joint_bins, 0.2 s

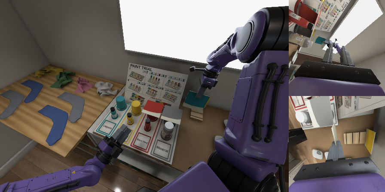R joints 154 18 -43 96 34 -78 107, 378 -525 236, -7 22 -97, 66 -72 -21, 2. L joints 76 36 61 120 -98 55 -118, 395 -87 203, 39 -89 25, 25 36 90, 26. Torso joints 765. Base. Camera 122 -39 684, 63 -33 -70, -47 -88 0

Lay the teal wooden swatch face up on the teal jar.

138 124 138 127 145 90 153 0 126 142 121 140 106 141 143 70 128 128 128 128
